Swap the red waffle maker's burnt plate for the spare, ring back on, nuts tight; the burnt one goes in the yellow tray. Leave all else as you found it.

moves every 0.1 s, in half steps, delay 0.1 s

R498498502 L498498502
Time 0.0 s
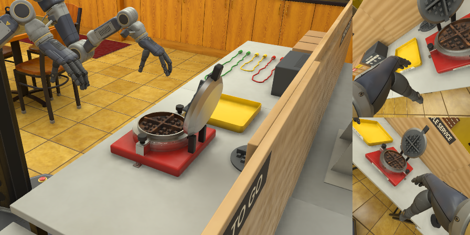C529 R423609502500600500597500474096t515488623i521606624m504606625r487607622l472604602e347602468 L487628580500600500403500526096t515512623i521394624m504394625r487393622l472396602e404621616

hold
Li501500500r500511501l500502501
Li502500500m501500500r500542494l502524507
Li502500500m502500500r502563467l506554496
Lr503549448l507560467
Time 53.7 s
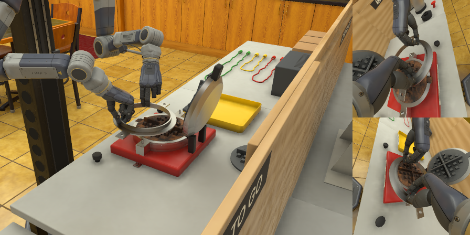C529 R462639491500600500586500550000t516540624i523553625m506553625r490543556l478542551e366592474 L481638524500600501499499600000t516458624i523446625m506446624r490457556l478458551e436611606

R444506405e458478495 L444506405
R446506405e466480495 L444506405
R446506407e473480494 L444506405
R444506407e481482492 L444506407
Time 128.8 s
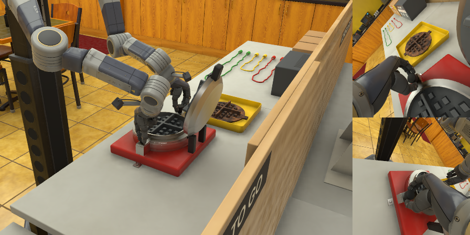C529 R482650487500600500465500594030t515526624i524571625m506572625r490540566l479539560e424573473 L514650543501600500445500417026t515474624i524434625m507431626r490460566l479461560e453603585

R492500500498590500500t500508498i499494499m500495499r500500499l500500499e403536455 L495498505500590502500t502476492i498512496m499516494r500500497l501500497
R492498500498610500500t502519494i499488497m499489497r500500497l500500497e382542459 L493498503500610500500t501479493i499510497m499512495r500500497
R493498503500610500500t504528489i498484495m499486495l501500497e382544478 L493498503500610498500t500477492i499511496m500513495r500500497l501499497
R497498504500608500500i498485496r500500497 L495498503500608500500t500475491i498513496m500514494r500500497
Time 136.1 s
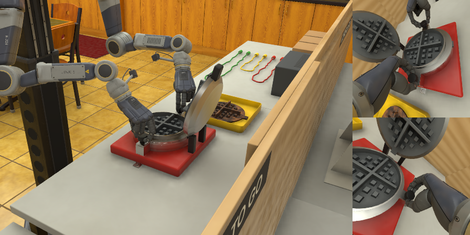C529 R481650488500600501582500442023t514529624i524567625m506567625r490543556l478542551e381606494 L513650543500600501499499600023t515472624i524435625m506433625r490457556l478458551e451609608

R498498502498610502500i498488497 L500500500498610500500t502476492
R498498500500612502500e617470496 L500500500500610500500
R498498500500612502500t503518494i499491498m500491497 L500500500500610498500t500483495i499510497m500507497
R498498500500612502500t501506498i500498499m500497499 L500500500500610498500t499495499i500503499m500502499
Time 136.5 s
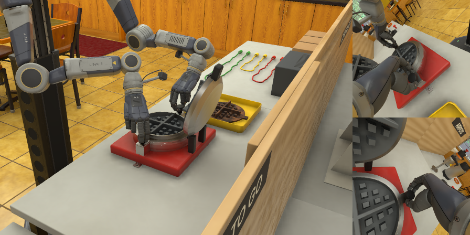C529 R482650488501600500512500401023t514529624i524567625m506567625r490543556l478542551e401603495 L514649543500600500573500568023t517472624i524434626m506434625r490457556l478458551e473598601

R498498502500590502500t501500500i500502500m500501500 L498500502500590500500t498501500i500500499m500499500
R495498503500510502500t503499500i499504500m500502500 L498500502500510500500t496503500i500499500m500497500
R496498501502430500500t503497500i499504500m500503500e444520476 L498500502500430498500t497504500i500498500m500496500
R493498503502396500500t501497500i500504500m500504500 L495498503500396498500t499504500i499496500m500496500
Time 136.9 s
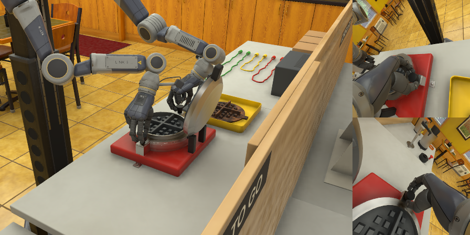C529 R482650488500600500470500405028t514526624i523569625m506569625r490543556l478542551e411600496 L514650543499600500595501532028t517474624i524431626m506431625r490457556l478458551e480592597

R493498503500390500500i500501500m500502500 L494496501500390498500t499504500i499496500m500497500r500501502l500501504
R496500501500390500500t500497500r500499502l501498502e395526496 L496498499500390500500m500499500r500502506l500501503
R498502500500390500500t501497500i500500501r500498506l500499502 L498500500500392500500i500499500r500501504l501502506
R498500500500390500500i500501500r500500505l500498505e413512504 L498500500500392500500r500503504l501501504
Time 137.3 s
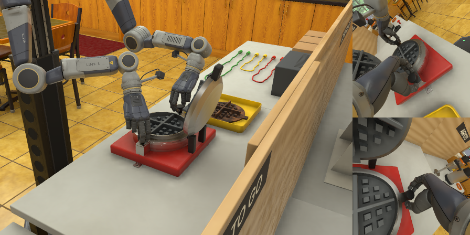C529 R481650488499600501550501414034t514523624i523571625m506572625r490542558l479541552e388606496 L513649544500600500540500592036t516479624i523427626m506428625r490459560l478460554e460606606

R498498502500392498500t501504501i501496500m500495500r500499507l501498507e433496480 L498498500500392500500t499495500i500506499m500504500r500501506l501501504
R498498500500400498500i500495500r500499505 L496498499500398500500
R498500498500406498500m500495500 L496498499500406500500i500505500m500504500
R496502499500410500500t500505500i500495500m500501500e498438393 L498500500500412498500t500497500i500501500m500504500l500500501
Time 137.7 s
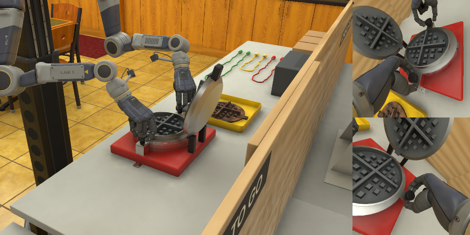C529 R481649488500600500594500466029t515524625i524568625m506569625r490541565l479539559e378605490 L513649544499600500471500596029t515475624i523431625m506431625r490460566l479461559e445610609

R496502499500414502500t500503499i500499499m500499499 L498500500500414498500t500497500i500498500m500499500
R498500498502432500500t501514496i499493498m500492497r500500498l500501498 L498500500498432500500t501499500i500501500m501500500
R498500498502494500500t502524491i498488496m500486495r500500497l500500497 L498498502498494500500t502488497i499507499m500506498r500500498l500500498
R500498502502554500500t501529489i498484495m500485494r500500497l501500497 L498498502500554500500t503477493i499513497m499512496r500500497l501500497
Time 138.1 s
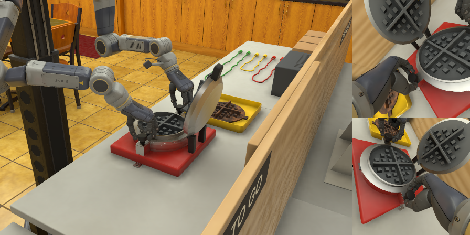C529 R481650488500600499596500527025t516528624i524567625m506568625r490540565l479539559e380592471 L513650543500600500421500562028t514474624i524431625m506431625r490460566l479461560e436611612

R500498502500582500500t501525491i498487496m500487495r500500497l501501497 L500500502500582500500t503475491i499513496m499513495r500500497
R500498500500592500500t504527490m499486495r500500497l501501497 L500500502500592500500t500474491i498514496m500513495r500500497l501499497e561492492
R500498498498598500500t508528489i498488496m499484494r500500497 L500500502500598500500t497472489i498516495m501513495r500500497
R498498498498604502500r500500497l500500498e543530568 L498500502500604500500t494472489r500500497l500500498
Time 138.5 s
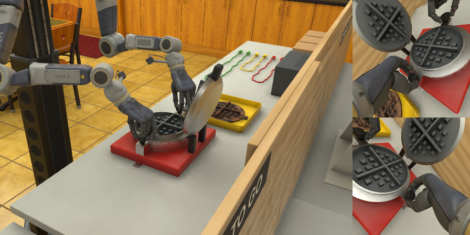C529 R481650489500600501597500475023t510529624i524564625m507568625r490540561l479540555e378603486 L514650544500600500463500593022t521471624i524434625m505435625r490460563l479461556e443610611

R497498495498610502500t511528489l500500498 L496500499500610500500t491473489r500500497l500500498
R495498493498612502500t511527490m498482493r500501497e589490496 L496500499500612500500l500500498
R495498495498612500500 L498500502500612500500t488473489r500499497l500499498
R495498495498614500500t514526490l500501499 L498498502500612500500t484475490l500499498
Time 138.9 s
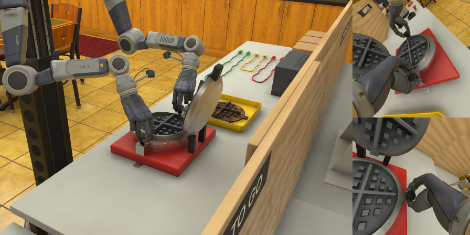C529 R482650489500600501550501413021t508530623i525564625m507570625r490541558l479540552e391606495 L514650543500600500541500591019t527469623i524434625m505435624r490460559l479460553e464604607

R495498497500614502500e615464508 L502498500500612498500t482478491i498513496
R495498497502614502500t518525491m500483493r499501499l500501499 L507498495498610498500t481482492i499509497r500499499l500499499
R500498500502598500500t518524491i496486495m500488495l500501499 L510496490498596498500t482486494i499504499m500513495
R506496501500556500500t519523492i496484495m500493497r500502499 L509494486498556498500t493488496i499504499m499512496r499499499
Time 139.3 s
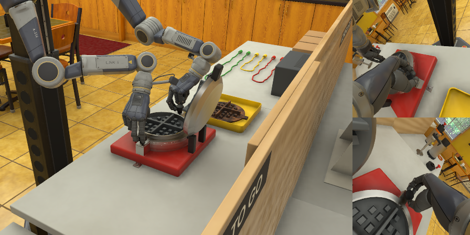C529 R481650488500600500468500405018t507531623i525566625m505563624r490541557l478541551e413600498 L512650545499600501595501531007t525460621i523443623m506435625r490459557l478459552e482590596

Rt518520493m500497499 Lt493493498i499502500m499511497r499499499
Rt518517494i496485496m500500501 Lt492498500i500501501m499509498
Rt517515495i497487496m500501501 Lt491502501i500499501m500507498r500499499
R498500498500500500500t516514495 L498500498500500500500t491504501i500498500m500506498
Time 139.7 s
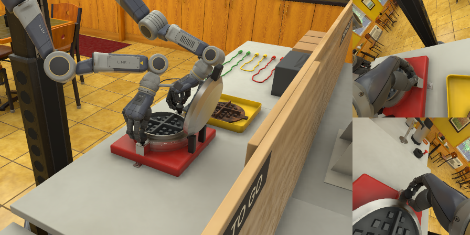C529 R480650489499600499446499416015t509534622i524568625m506560623r490543556l478542551e419597500 L513650545498600501600502506003t526457621i523443624m506435626r490458556l478458551e486584590

Ri497485496
R505500495t514513496m500499499 Lt492501501i500501500m500508498
hold
R498500498500500500500 L498500498500500500500
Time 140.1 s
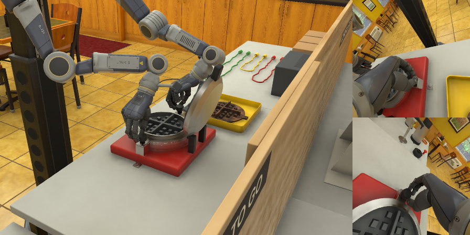C529 R479650489498600499446498416015t513533623i522566625m505559622r490543556l478542551e418597500 L512650546497600501600503506005t524459622i523443624m506436626r490457556l478458551e486584590

hold
Ri499489496 Lt493499500i500501500m500507498
hold
Rt508511496i500492497
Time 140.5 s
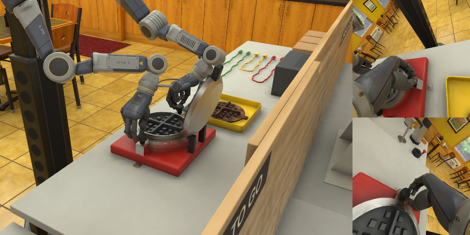C529 R478650490497600499445497416014t516533623i522564625m505559622r490543556l478542551e418598500 L512649547496600501600504506004t522460622i523444624m507437626r490457556l478458551e486584591

R514498491501492496500t503505499i500497499 L503500486499494496500t494502500i501497501m499504498r500500501l500500501
R523494488501486494500t500499500i500501500m500501500 L508498479498488491500t494505501i501496501m500503499r500503503
R523482488501488494500t501498500i500501500m500502500 L509486477496488491500t493516502i501487501m500493499r500502506l501502504
R519468490t502497500i500501500m500504500 L506470481t492527502i500479501m500484499r500501508l501502507
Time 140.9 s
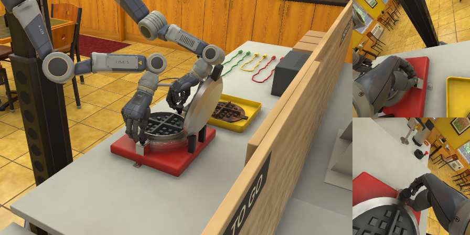C529 R480649489499600499450499413020t514530623i522569625m505560622r490543556l478542551e418597500 L513648545499600501599501512013t524463623i524438625m507433626r490460559l478459553e485585592

R506456493500490498500t502497500i500500499m500505501 L502458490498492498500t489538500i500474500m499475498
R493448496500480498500t501488501i500509500m500513502r500499502l500499501 L492454507502484498500i500480500m499480499r500500504l500501504
R481448504500476498500t500480501i501518500m500522502r500498506l500498505e467524520 L486450518500478498500t499511500m500491500
R456450503500472498500t500480501i501518501m501521502r500498504l500499504e443544556 L473450539498472500500t501500500
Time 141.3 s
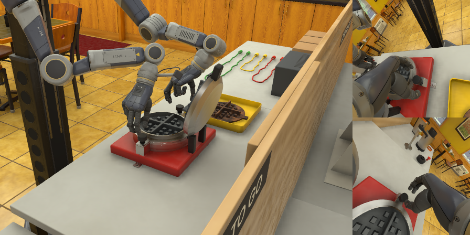C529 R480639488500600500460500408044t516518624i522578625m505576624r490542558l478540553e414600500 L513639545500600500598500522074t513499624i524411626m506409625r490460566l478461559e483589597

R429454498500468500500i501511500m501513501r500497504l500500504e421548557 L467454563500468500500e462546564
R424460492498468500500t500494500i501504500r500498504l501499504e421538537 L466460566500468500500t501498500m500501500e468536573
R434466492498472500500m500502500l501499504 L470466557500472500500e479520573
R452476494500480502500 L477476540502480500500e486510556
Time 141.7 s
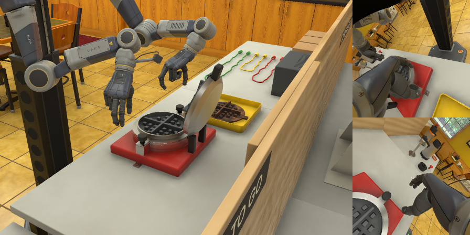C529 R466630487501600500480500402068t515505625i523589625m506588625r490539563l478539558e401607508 L507630557501600499591500542071t515496624i524411626m506410625r490460566l478461560e477597609

R468484495500486502500r500501501 L485486525502488502500e493504535
R484492499r500501501 L491492512500494502500e496502518
R494496501r500501501 L495496505500498500500
Rr500500501
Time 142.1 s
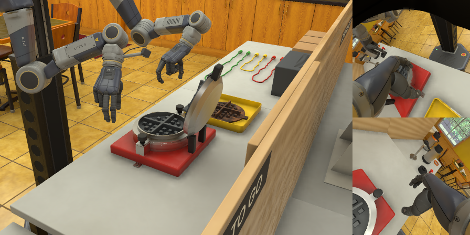C529 R460627486500600500488500401069t515505625i523589625m506589625r490540565l479539559e393609510 L504627562500600500587500549070t515496624i524411626m506411625r490460566l478461560e474598618

hold
R498500500
hold
hold
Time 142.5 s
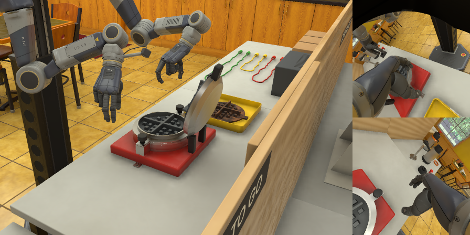C529 R461627486500600500488500401069t515505625i523589625m506589625r490540566l479539559e393609510 L504628562500600500587500549070t515496624i524411626m506411625r490460566l478461560e474598618

hold
hold
hold
hold
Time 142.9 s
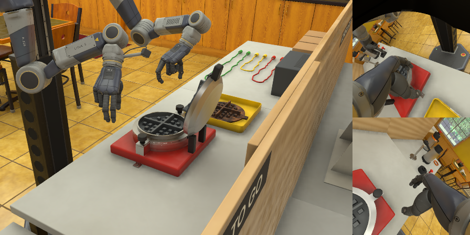C529 R461628486500600500488500401069t515505625i523589625m506589625r490540566l479539559e393609510 L504628562500600500587500549070t515496624i524411626m506411625r490460566l478461560e474598618

done
